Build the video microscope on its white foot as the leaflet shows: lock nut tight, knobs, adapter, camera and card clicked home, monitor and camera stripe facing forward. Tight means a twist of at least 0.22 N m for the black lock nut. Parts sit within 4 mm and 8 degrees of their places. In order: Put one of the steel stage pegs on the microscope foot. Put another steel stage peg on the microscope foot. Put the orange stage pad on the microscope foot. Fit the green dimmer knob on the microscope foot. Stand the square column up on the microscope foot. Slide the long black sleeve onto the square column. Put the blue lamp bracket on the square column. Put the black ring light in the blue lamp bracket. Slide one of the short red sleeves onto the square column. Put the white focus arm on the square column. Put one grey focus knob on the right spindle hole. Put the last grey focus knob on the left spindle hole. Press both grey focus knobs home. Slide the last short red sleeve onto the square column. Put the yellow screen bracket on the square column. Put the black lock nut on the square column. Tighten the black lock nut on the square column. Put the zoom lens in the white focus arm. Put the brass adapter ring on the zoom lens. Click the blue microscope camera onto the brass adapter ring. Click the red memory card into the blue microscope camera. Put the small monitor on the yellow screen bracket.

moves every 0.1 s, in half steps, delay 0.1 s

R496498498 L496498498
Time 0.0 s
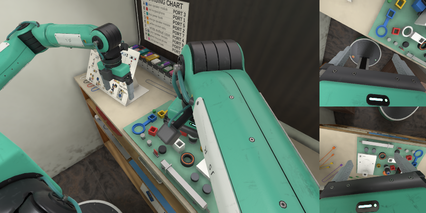C543 R518587303500600500415500552110e520548212 L458605382500600499586499449110e374562419

hold
R498500498 L498498500
R500500496502502500500
R502502496502504502500
R501502494502504504500e501510494
R501504492504504504500e499512490
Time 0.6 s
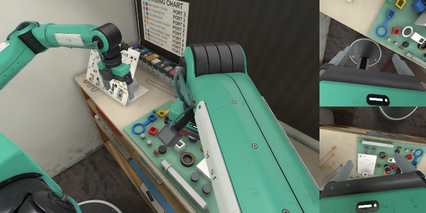C543 R518587303499600501415499553110e521550211 L458605382500600499586499449110e374562419

R501506492504506504500e501518490
R501510492505508506500e505526489
R503512494505506508500e505528489
R503512494507506507500
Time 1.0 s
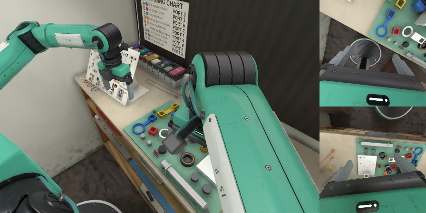C543 R519589301496600504418494557110e521554208 L458605382500600499586499449110e374562419

R502514496507508507500
R500516498507508507500
R498518500507506509500e510540497
R496518504507504509500e514546501
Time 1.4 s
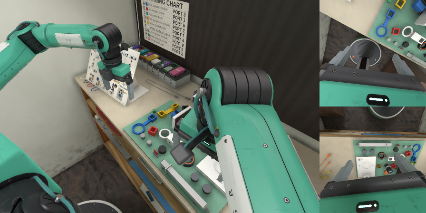C543 R521593301490599510422486561110e522562205 L459605382500600499586499449110e374562419

R497520506505504510500e519552506
R493520511505504512500e519550510
R490520517507502511500e520550514
R486518522505500510500e524552520
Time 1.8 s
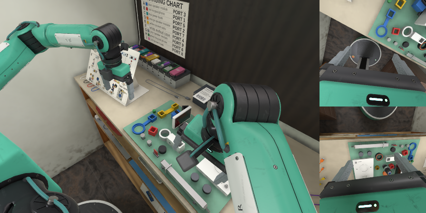C543 R520597302482597515426476563110e525573206 L459605382500600499586499449110e374562419

R483518526505498510500e527550529
R481516530503498508500e528544533
R479514532503496508500e528536539
R477512534503494506500e526532542
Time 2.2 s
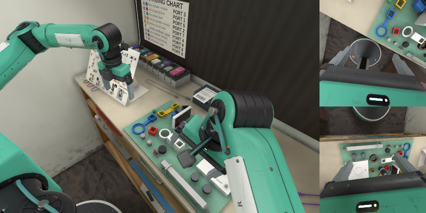C543 R518602308475595519427468561110e530583211 L459605382500600499586499449110e374562419

R476508537502494504500e527528548
R472506537500494504500e525518550 Le502498498
R470504537498492502500e528510553
R466498542498492498500e526500562 Le502500498
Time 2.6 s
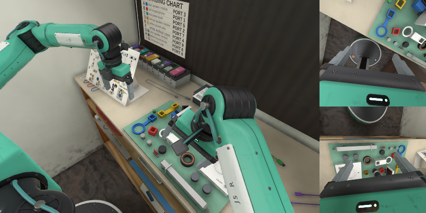C543 R513605316470593519426465558110e536588220 L459605383500600499586500449110e374562419

R468496539498492496500e520494558
R469496535498492496500e520488554 Le500502500
R471496531495492494500e515478551
R475494527495494492500e513476549
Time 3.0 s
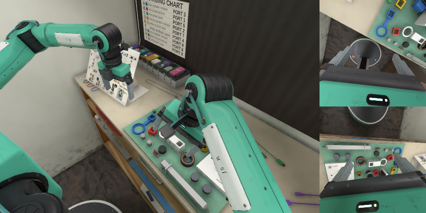C543 R507605325470594515422467553110e541587233 L458605383500600499586499449110e374561419

R476492525495494490500e511472547
R476492525495496488500e509466547
R480490520495496488500e506464540
R482490516495496488500e502460538
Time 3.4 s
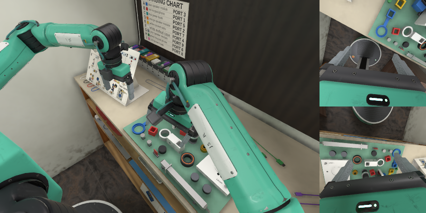C543 R502604331477597509418475551110e543580243 L459605383500600499586500449110e374561419

R485490514497498486500e499458532
R487490513497500486500e499460528
R491490509495500488500e497462526
R493492507495500488500e496466522
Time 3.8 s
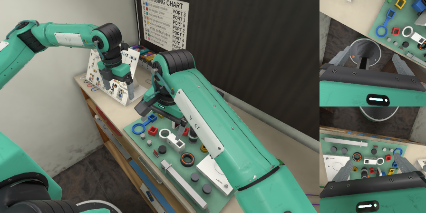C543 R499602334486599505415485551110e543571250 L458605382500600499586500449110e374561419

R495492507497500488500e494466521
R494492505497500490500e493466515
R496492502497502492500e493470511
R498492500497502492500e493476513
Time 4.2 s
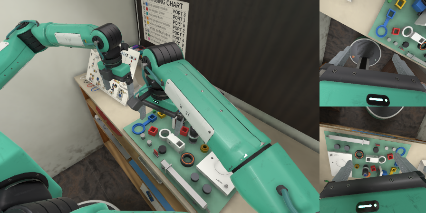C543 R498601336494600502414494551110e542564254 L458605383500600499586500449110e374561419

R498494500499500492500e495482509
R498494500499500494500e495486511
Re497490506
hold
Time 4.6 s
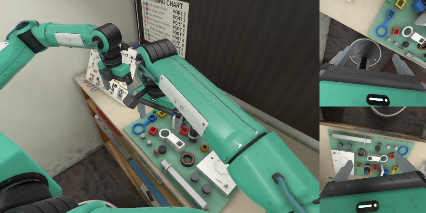C543 R498599336499600500414499552110e541559255 L458605382500600499586500449110e374561419

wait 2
R496498500
hold
R494496501500500498500
hold
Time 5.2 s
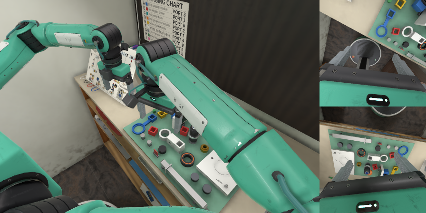C543 R498599337499600500414499552110e541559255 L458605382500600499586500449110e374561419

R494496499
R496498498
hold
R496502502 L492498499
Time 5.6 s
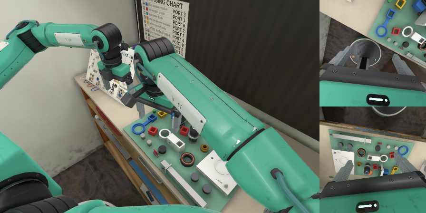C543 R498599337500600500414500552110e541558256 L458605383500600499586499449110e374561419

R489514513500502500500 L462494502
R481534526500502500460 L428488507500500498500
R474562537500502500460 L399484512497502488500
R474584543500504500460e503512554 L385482512492504479500
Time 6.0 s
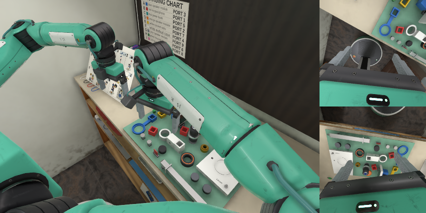C543 R496603340500600500415500553107e541558260 L451604383501600499586499449110e367561421

R474592543500504500460e502514558 L380480510489506471500
R474594541500504500469e504520560 L380476508489508467500
R474596539502504500500e502524562 L384470508488506465500
R476594539502504500500 L392456507488506465500
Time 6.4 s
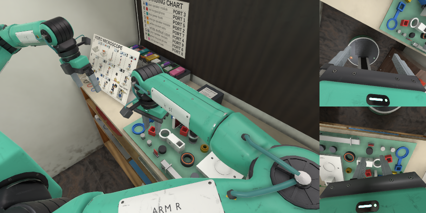C543 R491624349500600499417500555036e542561272 L425599386522597492581478446110e332568427

R480590536 L412426505488506465500
R483582530502504502500 L440400504489506467500
R490568519 L474388499491506469500
R495550511e497518528 L498388496493506471500e476488486
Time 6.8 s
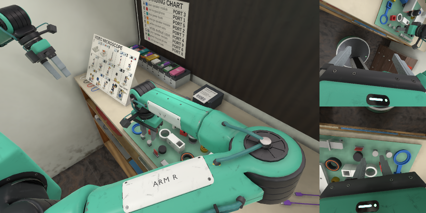C543 R486644357500600500418500557036e542569285 L406584387546587484569453445110e301574421

R498524502 L506408495494504477500
R498506498 L504432498494504482500
L502462498497502490500
L500486498500500496500
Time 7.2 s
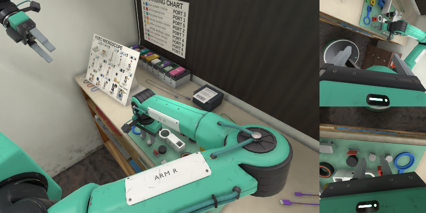C543 R486651359499600500418499558036e541571289 L406564387561576478557439446110e298572419

hold
hold
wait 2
R502498498 L500498496
R504498498
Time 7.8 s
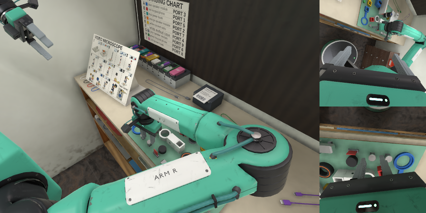C543 R486651359499600500418499558036e541571289 L406563387562575478556438446110e298572419

hold
L500498496
hold
hold
R500508498500502498500
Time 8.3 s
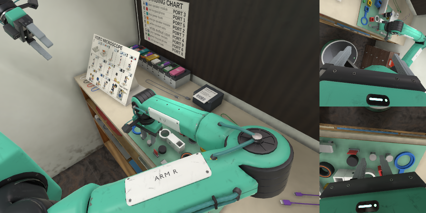C543 R486651359499600500418499558036e541571288 L406563387562575478556438446110e298572419

R502516498
R502524498500500498500
R500526498
R500518498
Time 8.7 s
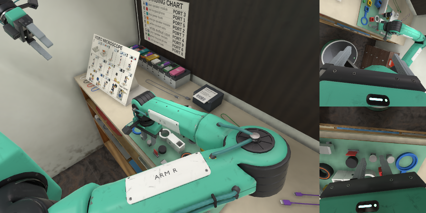C543 R486654359500600500419500558036e541572289 L406563387562575478556438446110e298572419

R500506498500500500464
hold
hold
hold
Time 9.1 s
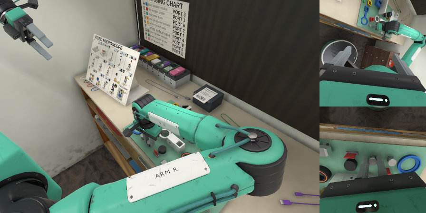C543 R486657359501600500419501558021e541574290 L406563387562575478556438446110e298572419

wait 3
R500486498
R502470498500504500500
R512452495500520500500
R529442489500540500500
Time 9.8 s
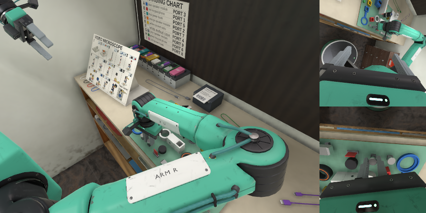C543 R487654359501600500419501559020e541573289 L406563387562575478556438446110e298572419

R562452478500556500500e510482437
R593468468500566500500e512494418
R609486465500570500500e511510414
R611500465500572500500e508518421
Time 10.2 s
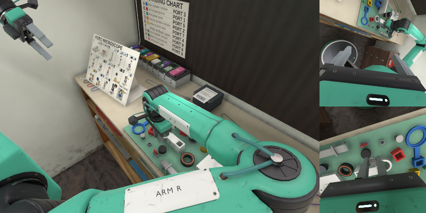C543 R500644355500600500449500586020e543569275 L406563387562575478556437446110e298572419

R613504464500572498500e504518425
R611502465500572498500e501516434
R609504465500572498500e500516440
R607506465500568498500e497514454
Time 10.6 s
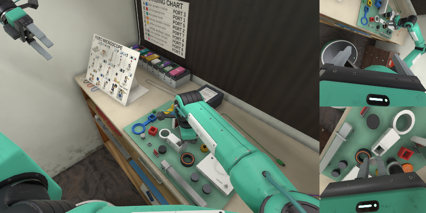C543 R525644347500600500503500600020e544573257 L406563387562575478556438446110e298572419

R593510468500560498500
R578514474500552498500
R551518483500538498500
R527520491500526498500
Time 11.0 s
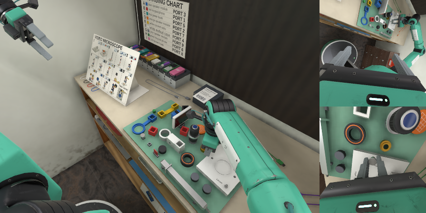C543 R546647340500600500548500588020e544577248 L406563387562575478556438446110e298572419

R510512497
hold
hold
hold
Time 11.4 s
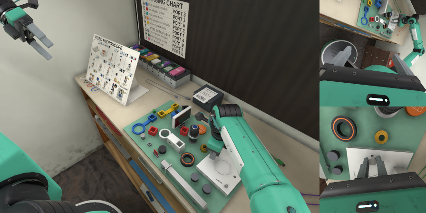C543 R550650339501600499558500582020e544578247 L406563387562575478556438446110e298572419

hold
hold
R496496500500502500500
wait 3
R498504496496500504500
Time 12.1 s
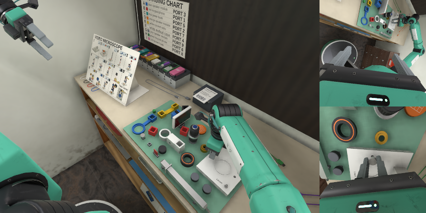C543 R550650339500600499558500581020e544578248 L406563387562575478556438446110e298572419

R497508494495500507500
R499508494494500505500
R500506496
R498506498
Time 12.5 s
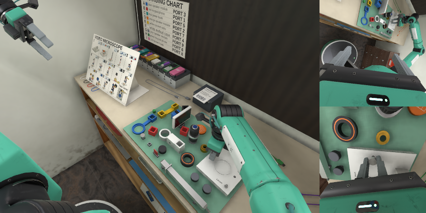C543 R550652338497600496558505581020e544578249 L406563387562575478556438446110e298572419

R498506498
R498508498
R498510498
hold
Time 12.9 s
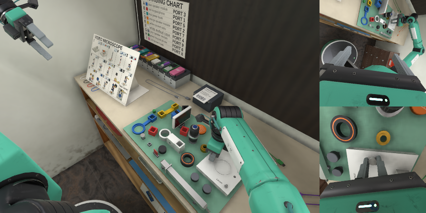C543 R550654338497600496558505581020e544579249 L406563387562575478556438446110e298572419

hold
R498500498500500500516
hold
hold
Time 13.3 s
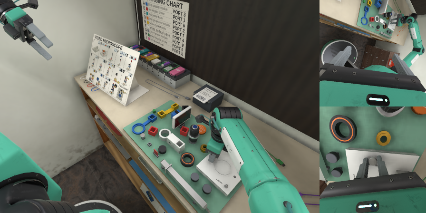C543 R550654338497600496558505581034e544579250 L406563387562575478556438446110e298572419

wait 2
R498496498
R498492498
R500478500
R496464502
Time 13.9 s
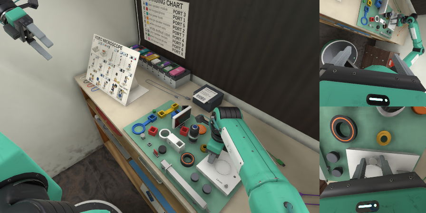C543 R550653338497600496558505581036e544579249 L406563387562575478556438446110e298572419

R473460511502502498500e499480512
R446464522502506498500
R417478533502508498500
R394492541500510500500
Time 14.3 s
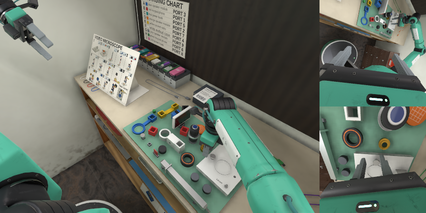C543 R542646342498600497561504579036e544575251 L406563387562575478556438446110e298572419

R386498544500512500500
R388500544502512500500e499478570
R386500544502512500500e496476579
R386500544502510498500e491478589
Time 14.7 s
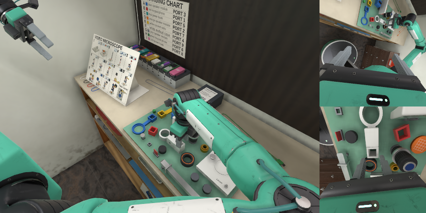C543 R517646352499600498568503574036e544572264 L406563387562575478556438446110e298572419

R384502544502510498500e486482598
R386502544502512500500e480486601
R394506541504510500500e476492597
R405510536504508500500e473494589
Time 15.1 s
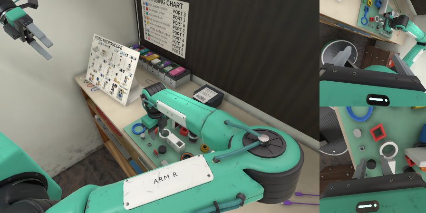C543 R492647362500600499574501568036e541567285 L406563387562575478556438446110e298572419

R430518525502508502500e477500569
R453524515502506502500
R479516506
hold
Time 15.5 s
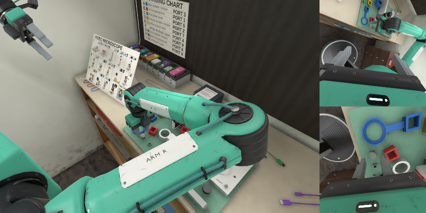C543 R478651368500600500577500564036e537567300 L406563387562575478556438446110e298572419

R502498498500500500500
hold
R500500498
R500508500
R500516500
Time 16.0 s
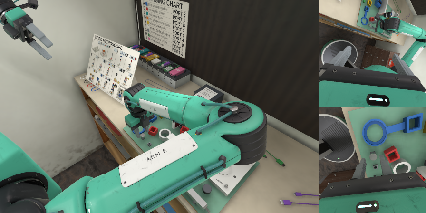C543 R478651368500600500577500564036e536567301 L406563387562575478556438446110e298572419

R500520500500502500500
R500522500
R500516498500500500500
R500508498500500500464
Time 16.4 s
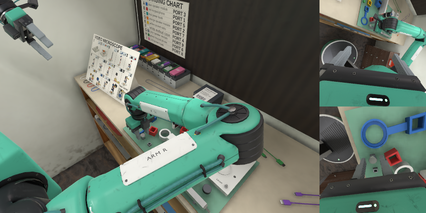C543 R478656368500600500577500563036e536570303 L406563387562575478556438446110e298572419

hold
hold
hold
hold
